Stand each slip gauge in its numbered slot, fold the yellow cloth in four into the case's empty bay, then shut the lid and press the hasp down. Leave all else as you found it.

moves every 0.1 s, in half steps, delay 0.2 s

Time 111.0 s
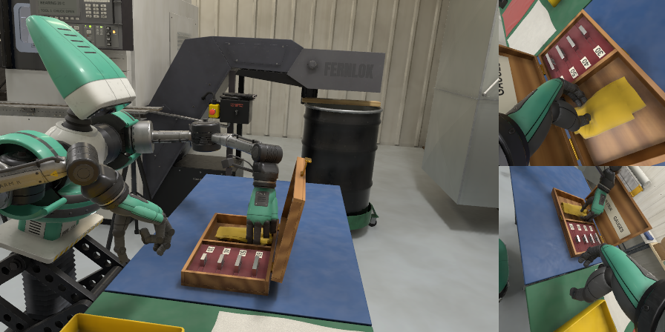C516 R451598427500600500579500561057t515511624i524583625m506582625r490541566l479539560e355567387 L508618493505594534512466593022t515472624i523434625m506435626r490460566l478461560e466569569

hold
Lm500500499
hold
hold
Lm501499500
hold
Lm501499501
Lm500499501
hold
hold
hold
hold
Lm499499500
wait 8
Lm501500500
hold
hold
hold
hold
hold
Lm499501500
Lt500499500
Lt500495500i500504500m500505500
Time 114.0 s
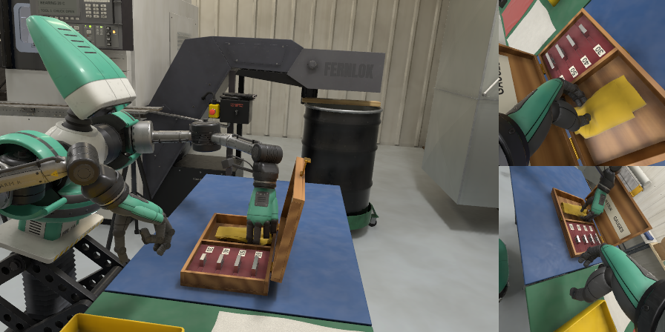C516 R451598427500600500579500561057t515511624i524583625m506582625r490541566l479539560e355567387 L508618493505594534512466593022t515472624i523434625m506435625r490460566l478461560e466569569

L500500500
Lt500495500i500504500m500505500
L500502500t500495500i500504500m500505500
Lt500495500i500504500m500505500
L499500498t500495500i500504500m500505500
Lt500495500i500505500m500506500
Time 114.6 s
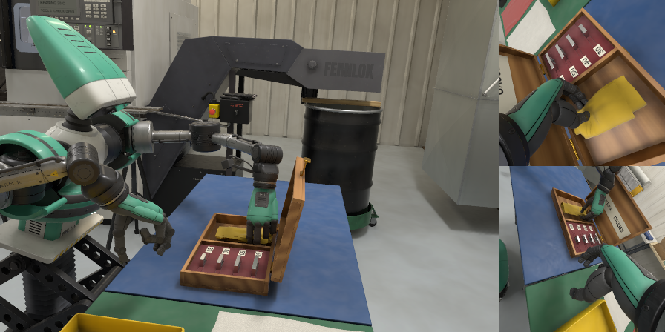C516 R451598427500600500579500561057t515511624i524583625m506582625r490541566l479539560e355567387 L508618493505594534512466593009t515465625i523440625m506442626r490460566l478461560e466569569

Lt500494500i500505500m500506500
Lt500493499i500505500m500507499
L499500498t500493499i500506500m500508499
L500496500498500501500t500495498i500507499m499505498
L499490504494500502500i500508498m499503498
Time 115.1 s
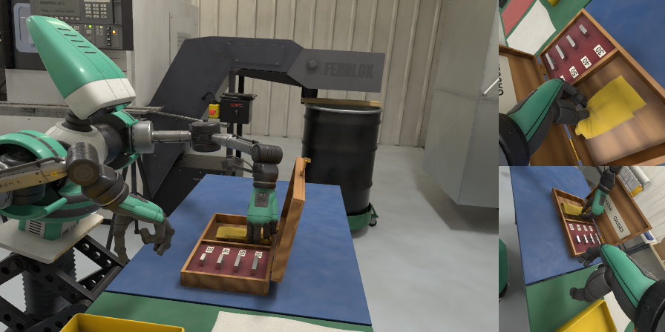C516 R451598427500600500579500561057t515511624i524583625m506582625r490541566l479539560e355567387 L508618493505594534512466593003t515464626i524445626m507447627r490460566l478461560e466569568

L500484506490500502500t501489497i499505498m499506497
L501476508485500501500t501483495i498506498m499509496r500500498l501500498
L501470508484500502500t502478493i497507497m499511495r500500497
L501466508482500502500t502478492l501500497
L501472508484500502500i497508496r500500497
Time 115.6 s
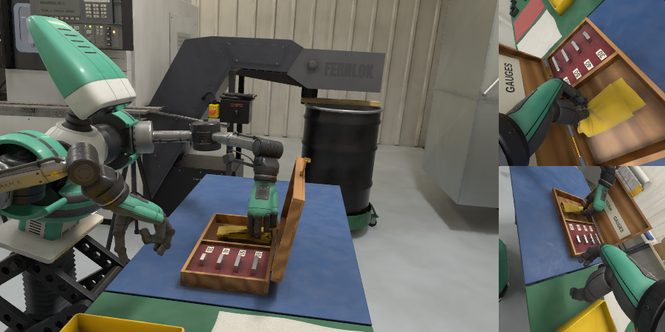C516 R451598427500600500579500561057t515511624i524583625m506582625r490541566l479539560e355567387 L508613494503597524512476596000t515462625i525449626m507449626r490460564l479461558e466569574

L501478508486500503500r500500497l501500498
L501486504l500500498
L501494502r500500497l500500498
Ll500500498
Lr500499497l500499498
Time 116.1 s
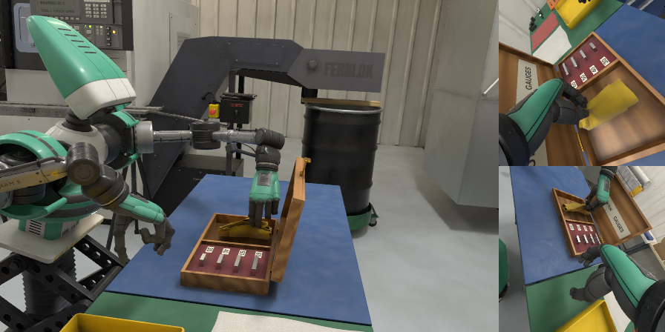C516 R451598427500600500579500561057t515511624i524583625m506582625r490541566l479539560e355567387 L508608495502599514513486598000t515462625i524449625m507449627r490460560l479461555e466570578

Rt500501500i500499500m500499500 Ll500499498
R503500508501498497500t500507500i500493500m500493500 Lr500499498l500499498
R510500516504494494500t500512500i500488500m500488500 Lr500499498
R519500529509488488500t500512500i500488500m500488500 Ll500499499
R526498542511484483500t500511500i500488500m500488500 Lr500499499
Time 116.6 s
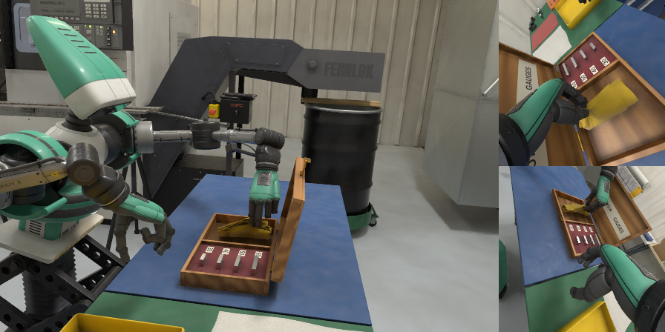C516 R452598429502600501578498563045t515517625i524576625m506576625r490541566l479539560e356568387 L508608495502599514513485598000t515462625i524449625m507449627r490459557l478459552e466570578

R531498550514480480500t500509500i500495500m500495500 Lr499498499
R535500555517478477500t500503500i500495500m500495500
R536500557517478477500t500504500i500497500
R536500559517478477500t500503499m500497499
R538500559517478477500t500501500i500499500m500499500
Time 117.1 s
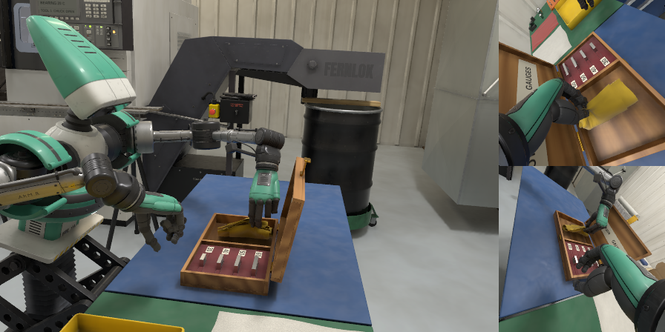C516 R461598443519597516562476574022t515528625i524565625m506564625r490541566l479539560e363569385 L508608495502599515513485598000t515462625i524449625m507449627r490457556l478459551e466570578

R537502557517478477500t500501500
R537502557517476477500
R538502559516476475500
R537502555518478474500 L500500500498500501500
R533500550519478476500
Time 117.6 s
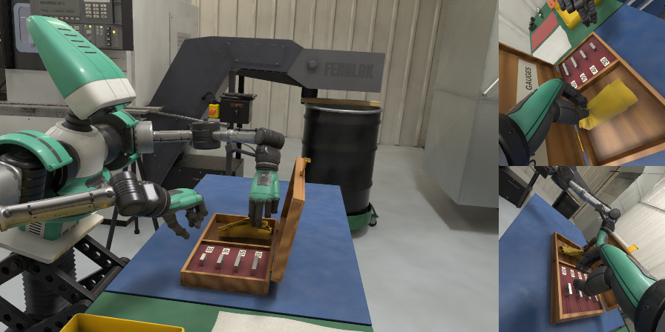C516 R473598460533587536537453580019t515530625i524564625m506564625r490541566l479539560e376573383 L508608495502599515513485598000t515462625i524449625m507449627r490457556l478459551e466570578

R528502541515478477500
R520504531515480477500
R520506531513484483500
R528510541508486487500
R530514549505488490500
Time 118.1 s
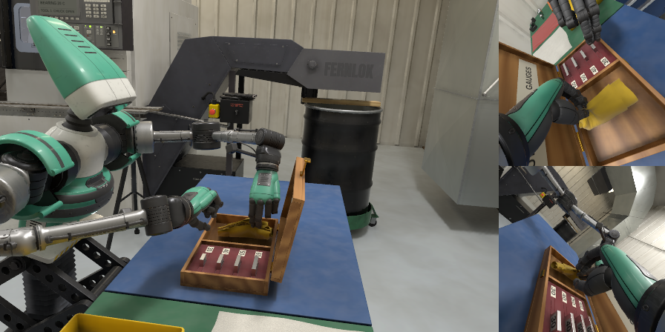C516 R480599471540573555511436576018t515530625i524564625m506563625r490541566l479539560e389579384 L508608495502599514513486598000t515462625i524449625m507449627r490457556l478459551e466570578

R531520550505492492500e556542520
R528524549505492492500e551552524
R527526546507490489500e546558528
R522522537505490490500e535552528
R513518525504492492500e525538521
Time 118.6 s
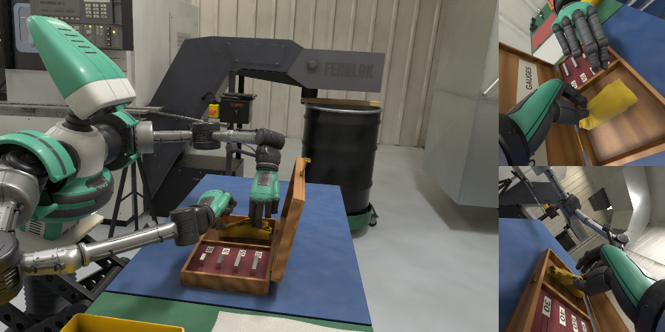C516 R489604485541566563497432573018t515530625i524564625m506563625r490541566l479539560e404591390 L508608495502599514513486598000t515462625i524449625m507449627r490457556l478459551e466570578

R507508514e513520512
hold
hold
hold
hold
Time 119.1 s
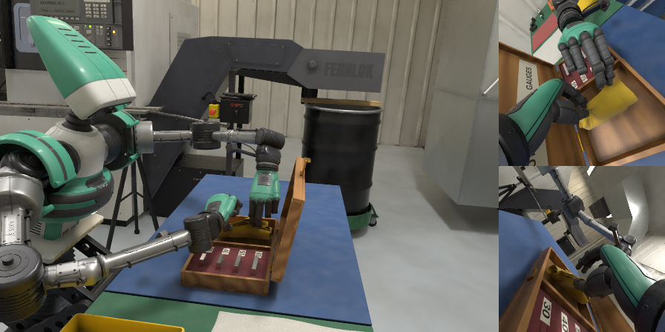C516 R491607489541564565493431572018t515530625i524564625m506563625r490541566l479539560e407596393 L508608495502599514513486598000t515462625i524449625m507449627r490457556l478459551e466570578

R502504510
R505506519
R506506521e513518512
R503504520e511520513
R502504518e510512511
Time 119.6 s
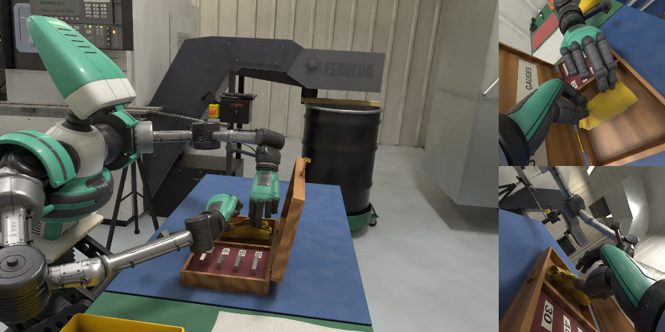C516 R492608492540564565492431572018t515530625i524564625m506563625r490541566l479539560e409598395 L508608495502599514513486598000t515462625i524449625m507449627r490457556l478459551e466570578

R502500518e512504509
R504500516
R504500516
R502500510
hold
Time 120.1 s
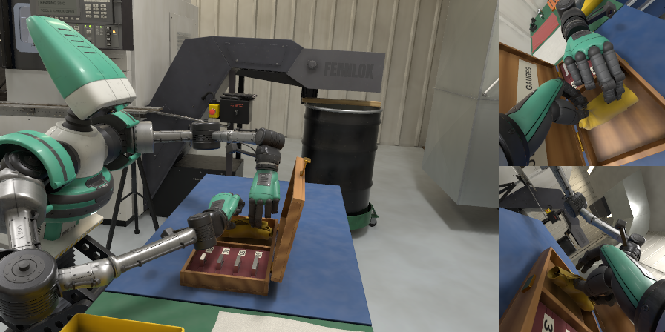C516 R493609497540564565493431572018t515530625i524564625m506563625r490541566l479539560e412600397 L508608495502599514513486598000t515462625i524449625m507449627r490457556l478459551e466570578

hold
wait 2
Rt500505500i500495500m500495500
R501500502
Rt500505500i500495500m500494500
Rt500505500i500494500m500494500
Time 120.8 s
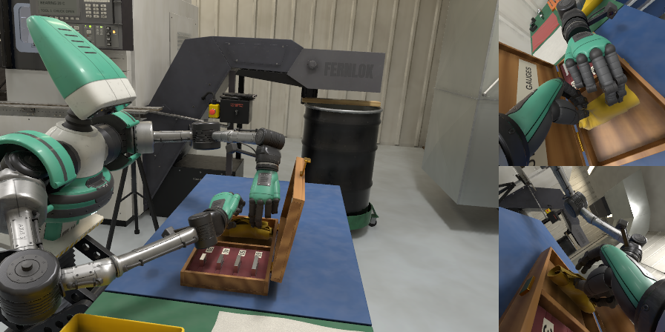C516 R493609497540564565493431572012t515534625i524560626m506560626r490541566l479539560e412601397 L508608495502599514513486598000t515462625i524449625m507449627r490457556l478459551e466570578

R500500500t500505500i500495500m500494500
Rt500505500i500494500m500494500
Rt500505500i500494500m500494500
Rt500507499i499494499m500493499
Rt500508499i499493498
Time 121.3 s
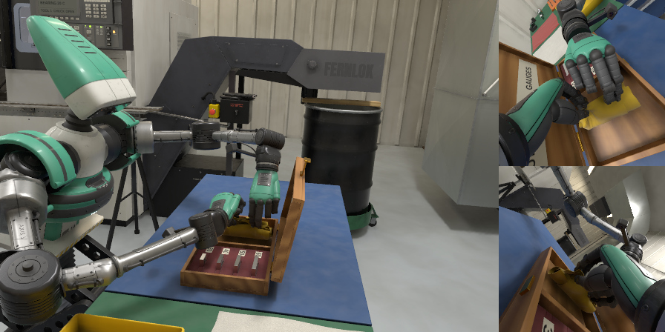C516 R493609497540564565493431572000t515538625i525554626m507553627r490541566l479539560e412601397 L508608495502599514513486598000t515462625i524449625m507449627r490457556l478459551e466570578

Rt500508498i498495499m499495498
Rt501514496i498493498m499492496r500500498l500500498
Rt502520492i497490496m498489494r500500497l501500497
Rt502522492i497490496
Rr500500497l501501497
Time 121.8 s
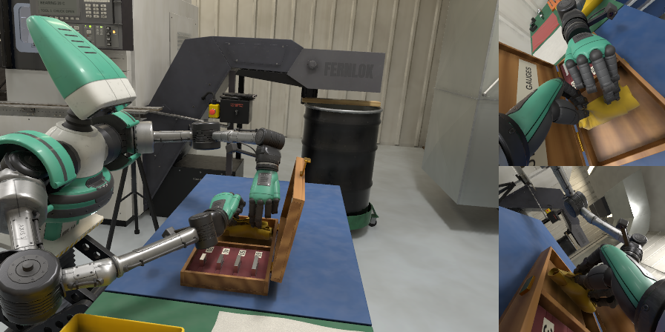C516 R493609497540564565493431572000t514538626i524550626m507552627r490541564l479539558e412601397 L508608495502599514513486598000t515462625i524449625m507449627r490457556l478459551e466570578

Rm500489494r500500497
Rl500500498 Li498508497
Rr499500497l500500498 L500498500t502486495i499503498m499505496r500501502l500500501
R498498501l500500498 Lt501501498i500492500m499493498r500502506l501502503
Rr500501497l500501498 Lt500512499i500485501m499483500r500502505l501502507
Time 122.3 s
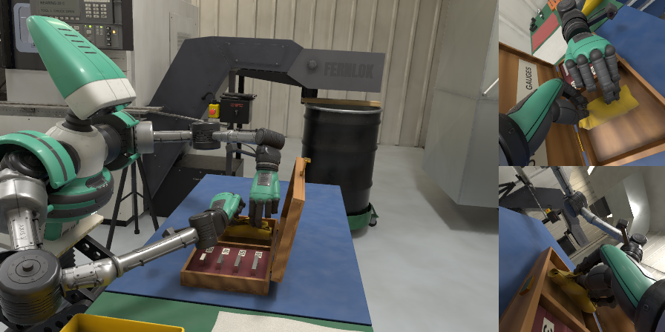C516 R493609497540564565493431572000t514539626i524550626m507551627r490541560l479540554e412601397 L508608495502599514513486598000t515462625i524449625m507448626r490457556l478458551e466570578

R500498500l500501498 L498498501t500515499i499484500m499483499r500502507l501501504
Rr500501498 Lt500514500l500500502
Rl500501499 L500496500t500506500r500500504l500500502
Rr499501499l500501499 L500482500m500499500r500500502
L500466500e497478499
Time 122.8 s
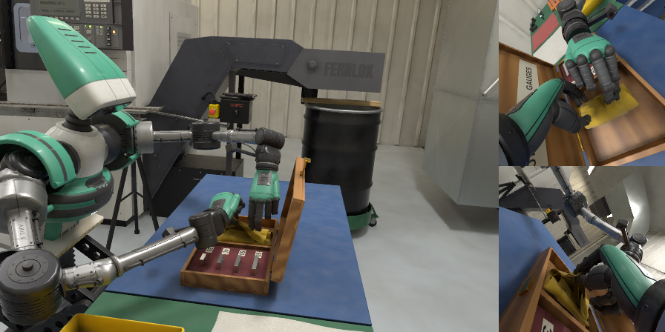C516 R493609497540564565493431572000t514539626i524550626m507551627r490541557l478541552e412601397 L508607495502599514513486598030t515476624i523431625m506430625r490460565l478460557e466570578

Rr500501499 L500454506l501500501
R498496501r500501499 L501450515
R498484501 L503454533496500499500
R500468500 L508460550490498502500l500500501
R501458502 L509464567488498502500
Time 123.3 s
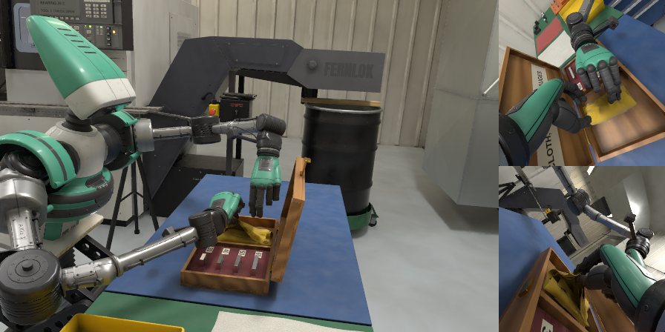C516 R493607497540564565493431572000t514539626i524550626m507551627r490543556l478542551e413600397 L509596498502599512513487598031t515476624i523431625m506430625r490460566l479461559e465565580

R500456500 L509468573488500502500
R500466500492500503500 L509474565490500502500e483500548
R499476503482500509500 L506478551492500501500e486496537
R499480503473500514500 L504484535494500502500
R501482502468502516500e528430501 L502490523496500501500
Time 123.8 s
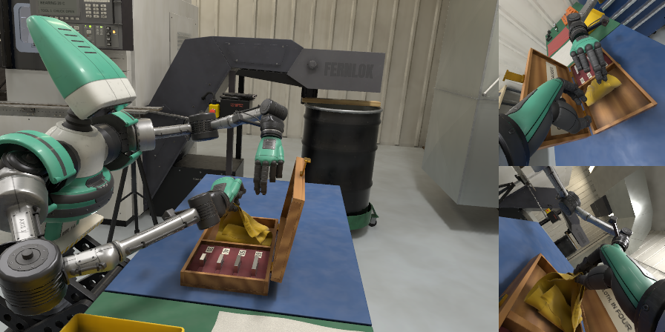C516 R493598497538569561495436576000t514539626i524550626m507551627r490543556l478542551e416593396 L511588515501600502512498599031t515476624i523431625m506430625r490460566l479461560e461566594

R501482504466504517500e532430507 L502496512
R503480503466504517500e533436514
R503478501466504517500e533440520
R501476502466504517500
R501476504466504517500
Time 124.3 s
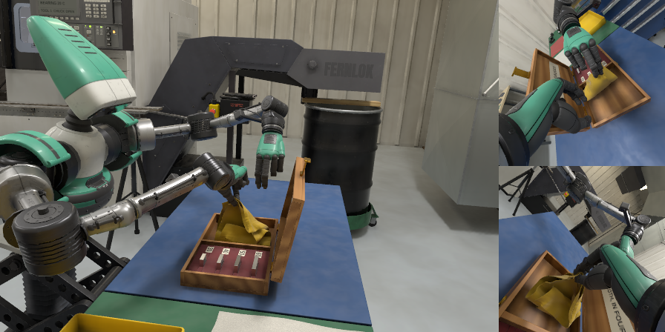C516 R493594497527590535505462592000t514539626i524550626m507551627r490543556l478542551e424575399 L511587518500600500512500599031t515476624i523431625m506430625r490460566l479461560e460566596

R502478506466504519500
R501478504466502519500
R501478504466502517500
R502478506466504517500e529446551
R502478506466504517500
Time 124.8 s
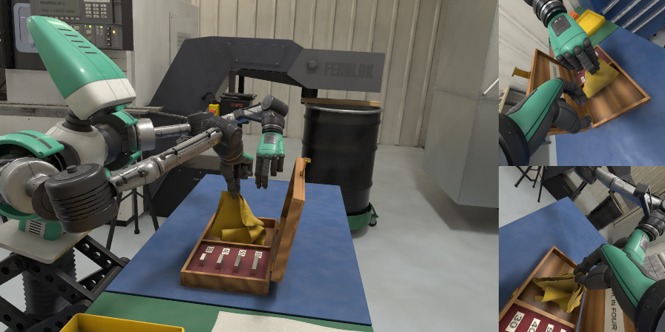C516 R493588497511599504512494599000t514539626i524550626m507551627r490543556l478542551e434561410 L511587518500600500512500599031t515476624i523431625m506430625r490460566l479461560e460566596

R501480504469502513500
R499486504474502511500
R501488502482502509500
R500492500489500506500
R500496500492500503500
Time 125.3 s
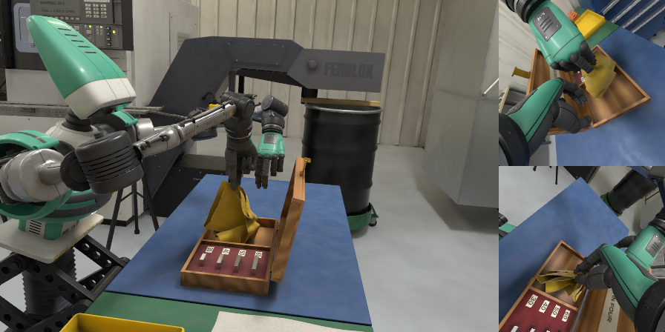C516 R493584497499598478513522597000t514539626i524550626m507551627r490543556l478542551e440551423 L511587518500600500512500599031t515476624i523431625m506430625r490460566l479461560e460566596

R501498502494500502500
hold
R498498501
hold
hold
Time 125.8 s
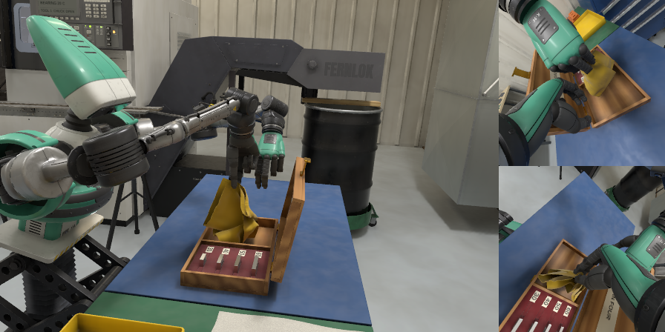C516 R493583497497597474513526596000t514539626i524550626m507551627r490543556l478542551e441550426 L511587518500600500512500599031t515476624i523431625m506430625r490460566l479461560e460566596

hold
hold
hold
hold
hold
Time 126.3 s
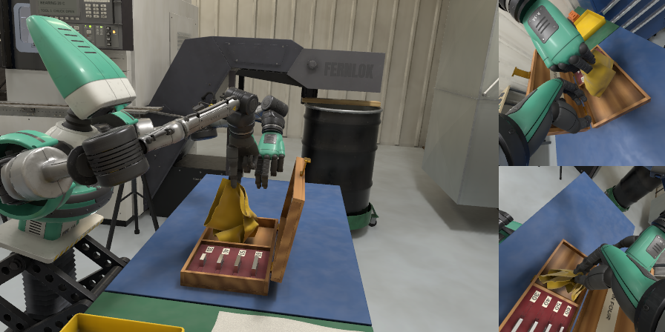C516 R493583497497597475513526596000t514539626i524550626m507551627r490543556l478542551e441550426 L511587518500600500512500599031t515476624i523431625m506430625r490460566l479461560e460566596

hold
hold
hold
hold
R502496495502506499500 L501500521
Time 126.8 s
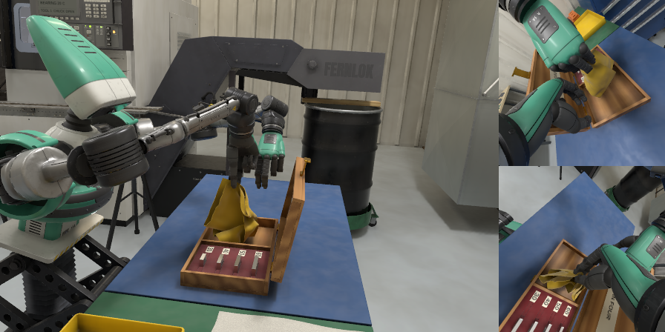C516 R493583497497597475513526596000t514539626i524550626m507551627r490543556l478542551e441550426 L511587518500600500512500599031t515476624i523431625m506430625r490460566l479461560e460566596

R507492489506514498500 L505500543
R512490485509524497500 L509498565
R514488480511530496500 L511498577
R513490478511532496500e480494469 L509500573e484500531
R513494478512532498500 L507500561e484496527
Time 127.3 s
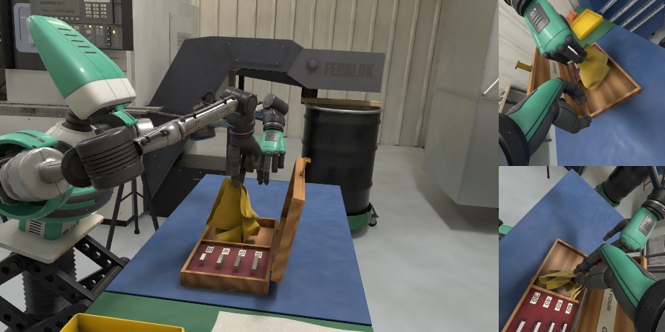C516 R495581494495598481529519594000t514539626i524550626m507551627r490543556l478542551e438551421 L513587531500600500512500599031t515476624i523431625m506430625r490460566l479461560e457567602

R513504476511528496500 L506500545
R511518477509522495500 L504500528
R501532496 L502498512
R492542518498500501500
R485546535493492505500
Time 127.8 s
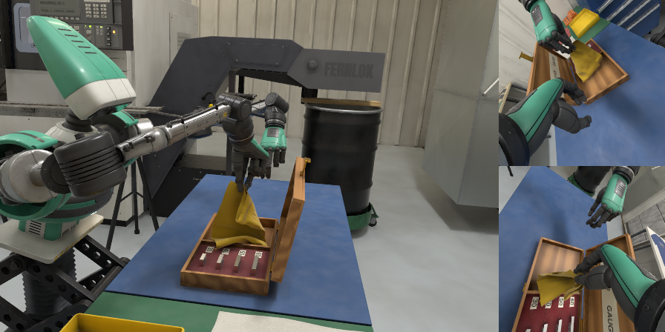C516 R498584490495599491549510586000t514539626i524550626m507551627r490543556l478542551e434552414 L515587541500600500512500599031t515476624i523431625m506430625r490460566l479461560e454567606

R484544544493488505500
R485544548492484503500e521506529
R485544548492482503500e523504534 L500500500
R487544547492484503500e524508536
R490544544494486502500e523514534
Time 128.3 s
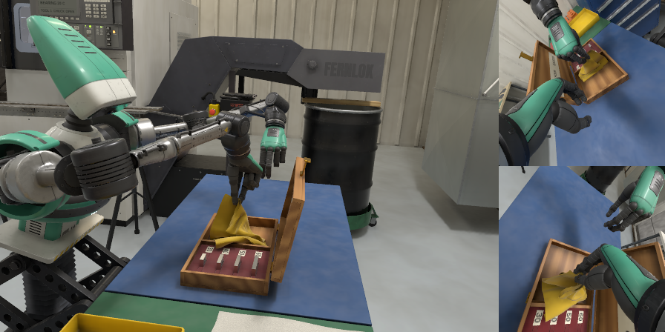C516 R494597501493598484538518591000t514539626i524550626m507551627r490543556l478542551e439555421 L515587541500600500512500599031t515476624i523431625m506430625r490460566l479461560e454567606

R491540539498486501500e519514529
R492540537500488500500e515514524
R493538534500488500500
R494538532500488500500
R497532527502490499500
